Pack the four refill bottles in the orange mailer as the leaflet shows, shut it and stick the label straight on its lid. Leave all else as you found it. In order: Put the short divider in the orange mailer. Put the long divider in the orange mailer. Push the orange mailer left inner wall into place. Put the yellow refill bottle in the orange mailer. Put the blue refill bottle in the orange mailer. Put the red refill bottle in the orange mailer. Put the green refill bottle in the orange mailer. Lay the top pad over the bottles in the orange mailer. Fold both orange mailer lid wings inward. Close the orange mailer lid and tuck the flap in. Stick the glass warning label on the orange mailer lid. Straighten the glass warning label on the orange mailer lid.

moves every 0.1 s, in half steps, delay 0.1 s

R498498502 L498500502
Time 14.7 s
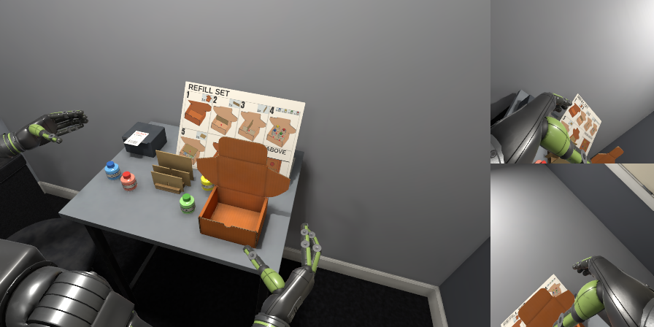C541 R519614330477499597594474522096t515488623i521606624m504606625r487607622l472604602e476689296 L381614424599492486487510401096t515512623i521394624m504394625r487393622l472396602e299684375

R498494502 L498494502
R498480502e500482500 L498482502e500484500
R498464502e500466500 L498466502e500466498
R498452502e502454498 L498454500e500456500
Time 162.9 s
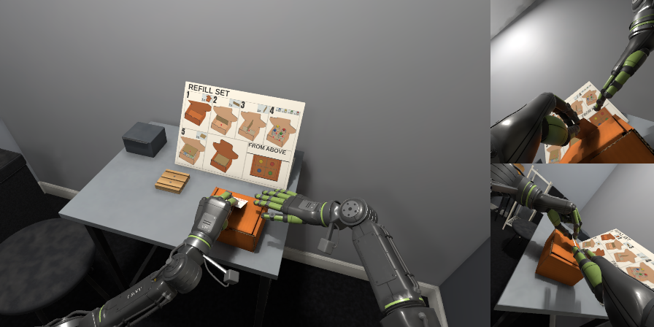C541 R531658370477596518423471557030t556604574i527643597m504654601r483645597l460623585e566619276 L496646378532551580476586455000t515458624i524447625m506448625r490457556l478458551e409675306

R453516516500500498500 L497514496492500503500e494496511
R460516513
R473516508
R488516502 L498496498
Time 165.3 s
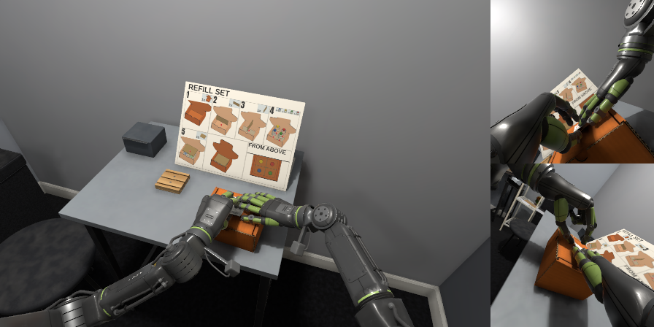C541 R519667375476595520423469556031t556604574i527645595m504654599r482646597l460623585e562625281 L496650378526572564469569435015t515469624i524439626m506439626r490459564l479461559e410669316

Rm500497505r500498502 L495494489466500514500t499498500r500500501e518460545
Ri499492508 L493498491466500514500t500499500e518460543
L495498491468500512500e515462536
Ri499493507m501499502r500498502 L494496487477500509500t501500500e511472526
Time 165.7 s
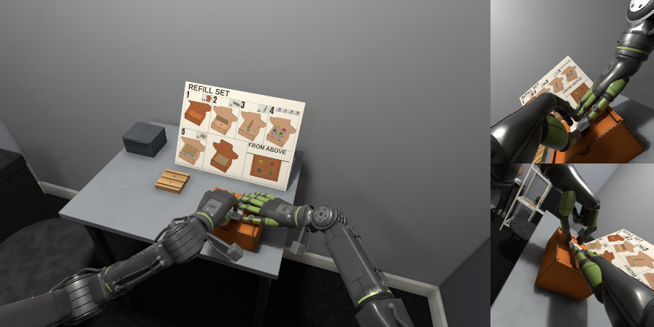C541 R519667375476595520423469556030t556604574i527643597m504654600r482645597l460623585e562625281 L495650375518588545463548420012t514467624i524439626m506439626r490459566l479461559e414661325

Rm501498503 L492494485483500506500e508478519
L492494485485500506500e506482515
Ri499493507m500496505r501498502 L493494489487500504500e507484511
Le503492506
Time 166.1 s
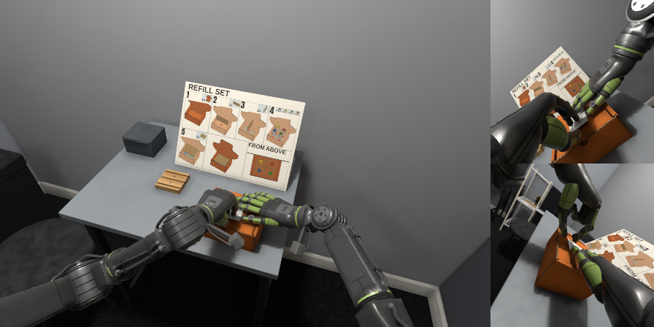C541 R519667375476595520423469556030t556604574i527643597m504654600r482645597l460623585e562625281 L494649372513594531461534414012t515467624i524439626m506439626r490459566l479461559e415656330

Rm500496505
Rr500498503
Rm501495505
Ri499494506m501495505
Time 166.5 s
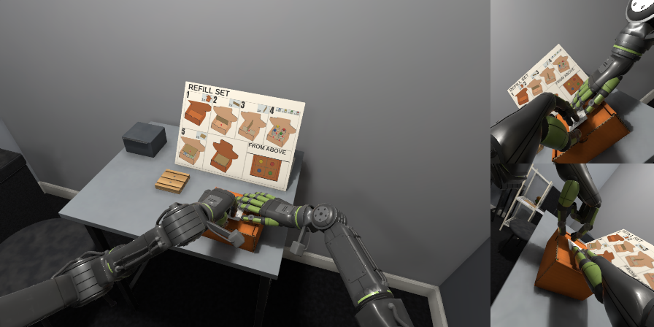C541 R519667375476595520423469556030t556604574i527643597m504654601r482645597l460623585e562625281 L493649371512595528461531413012t515467624i524439626m506439626r490459566l479461559e416655331

hold
Rm501495506r500499501 L496500499
hold
Rr500499500
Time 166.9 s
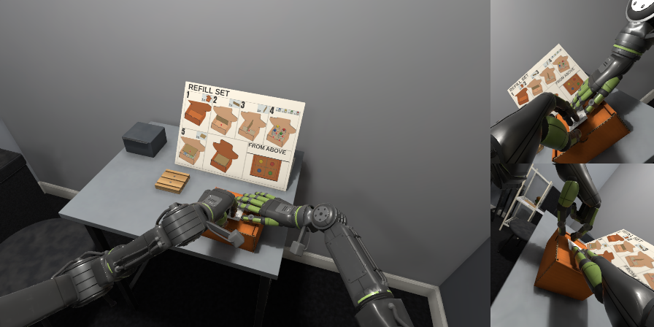C541 R519667375476595520423469556030t556604574i527643597m504654601r482645598l460623585e562625281 L493649371512595528461531413012t515467624i524439626m506439626r490459566l479461559e416655331

Rr500499501
Rr500498501
Ri498495505 L494496497
L483482492e490490515
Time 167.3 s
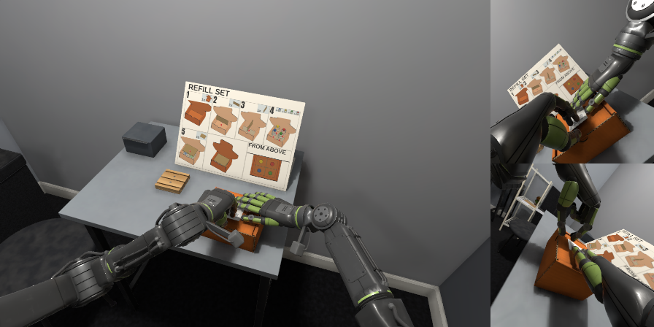C541 R519667375476595520424469556030t556604574i527643597m504654601r482644597l460623585e562625281 L493649371512595528461531413012t515467624i524439626m506439626r490459566l479461559e415655331

Rr500499501 L468468484t500506500i500495499m501494499e478480527
Rr500500501 L448458485502502498500t500516500i500484499m501484499e457474537
R499510494m500494506 L428458492504504499500e429466545
R493508479495506495500i499495506 L413460501504506499500t500511500m500489500e402456552
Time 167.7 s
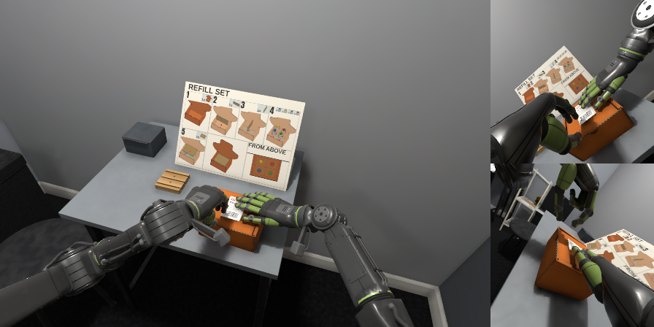C541 R519667375476595520423469556030t556604574i526643597m504654601r482645597l460623585e562625281 L485643369513595530460532414031t515476624i524430625m507430625r490459566l479461559e410652336

R483508461495514495500m501494507r501498502 L407464504504506497500e392460540
R478506451495516495500m502494507 L404466505506506497500e399478519
R475506446495516495500i502495505 L407464504506508497500e405492501
R472508450497518494500i503496504m503495505r501499502 L408466506506508497500e410494492
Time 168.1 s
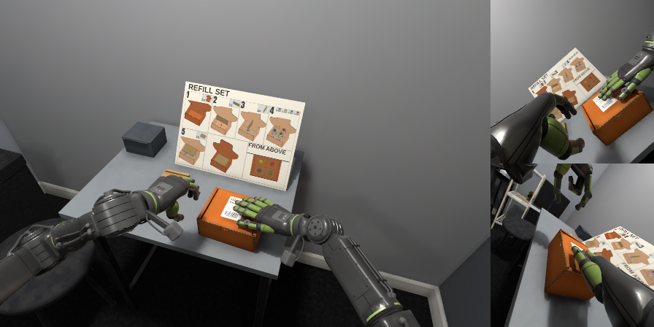C541 R516667368478595522430469564029t556604574i524642598m503653602r483644598l460623585e566623274 L466635370517593533457537418045t515483624i524423625m506423625r490459566l479461559e389645343

R467510457497518496500i504496504r500498502 L414470507506506497500e413494488
R460510479496512497500i504498502m503495505r500499501 L431476505504504497500
R461508503496508497500m503495505 L451482504502504498500
R483506524e487494537 L475490503
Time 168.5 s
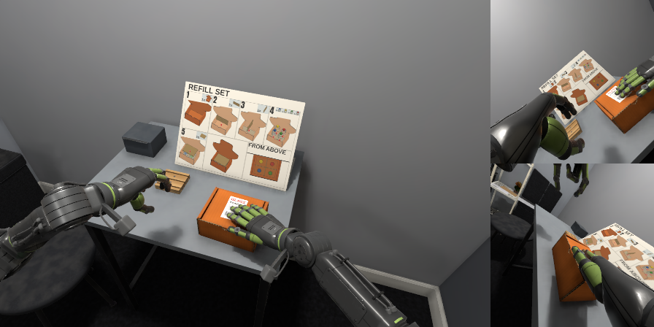C541 R509667363481595525439469572028t556604574i527641599m504652603r482643599l460623585e569620268 L450629371521591536455542421045t515483624i524423625m506423625r490459566l479461559e371644341

R510506532i501499501m502496504e490492529 L490498503
R530506516e497498508
R542506491i499500500 L500498500
R536506471i498500500r500500501
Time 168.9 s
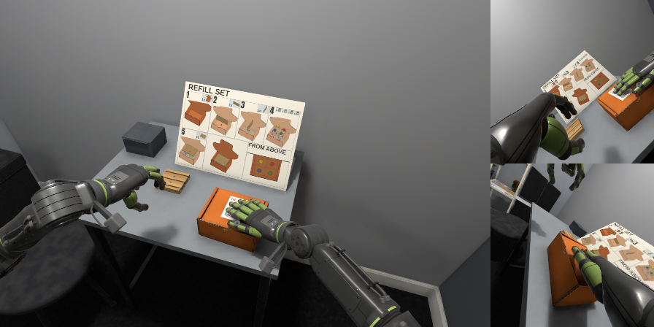C541 R511667367481595525438469572029t556604574i529642599m508653602r483644598l460623585e568619272 L447629372521591536454542422045t515483624i524423625m506423625r490459566l479461559e367643340

R521508460i498500500m497496505
R502508458m497496505r499500500
R487508460i499500500m497495505r499501499
R478508469
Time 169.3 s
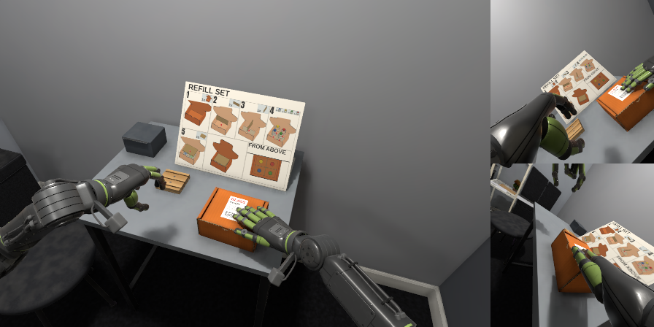C541 R515667360482595525439469573030t556604574i527643597m503654601r482645598l460623585e570619265 L448628371521591536454542422045t515483624i524423625m506423625r490459566l479461559e367643340

R477508477
R484508486m503495506r500500499
R493504493m504494507r501500500
R501488494r501499501
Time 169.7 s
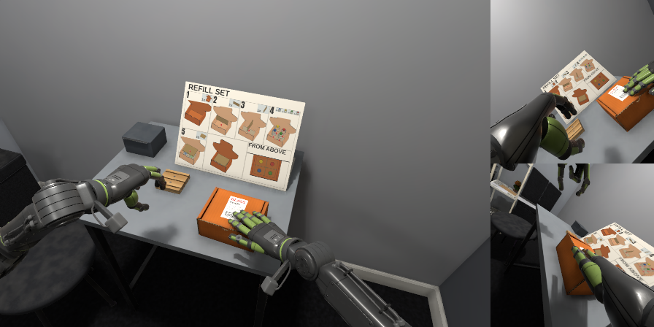C541 R512668357481595525440469573030t556604574i526643597m500654601r482646597l460623585e571618263 L448628371521591536454542422045t515483624i524423625m506423625r490459566l479461559e367643340

R508468489i501500500m505494507r501499501
R522450483496502497500m505495505r500502497
R538442475498508498500m502501499r500502497
R553446465498512498500m499504495
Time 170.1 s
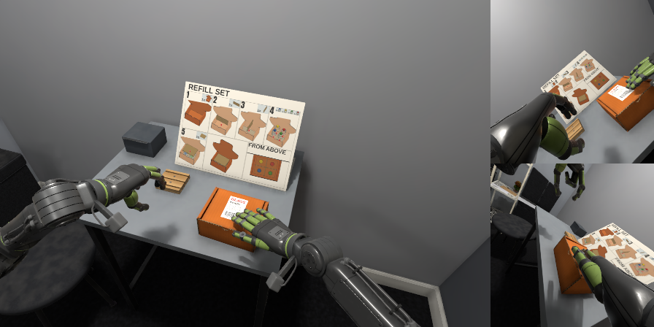C541 R515660354483596524440471575027t556604574i527643597m506648608r483643600l460623585e572616260 L448628372521591536454542422045t515483624i524423625m506423625r490459566l479461559e367643340

R562452456500516500500m498505495
R567454454500518500500
R567456454500518500500
R562458456500518500500
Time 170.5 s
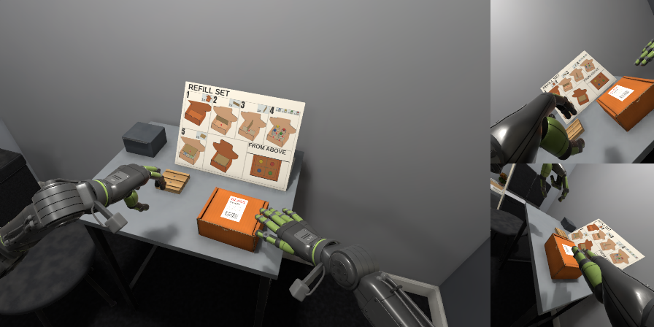C541 R529650345486596526450471581029t556604574i527643597m504653602r483642601l460623585e575610246 L448628371521591536454542422045t515483624i524423625m506423625r490459566l479461559e367643340

R558460459500516500500
R545468468498512500500
R531476476498508500500
R516486488500504500500
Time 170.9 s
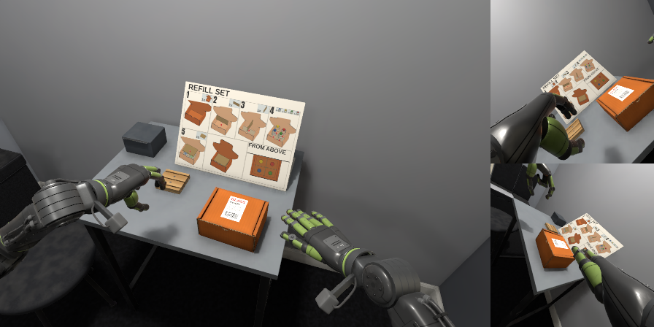C541 R540643337489596527459471586029t556604574i527643597m504653602r483642601l460623585e574606233 L448628371521591536454542422045t515483624i524423625m506423625r490459566l479461559e367643340

hold
hold
hold
hold
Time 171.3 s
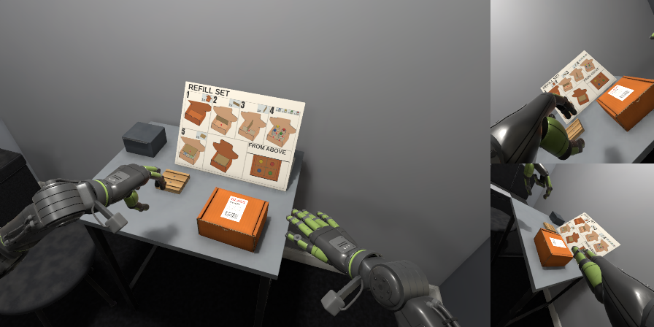C541 R542642337489596527460471587029t556604574i527643597m504653602r483642601l460623585e574605230 L448628372521591536454542422045t515483624i524423625m506423625r490459566l479461559e367643340

hold
hold
hold
hold
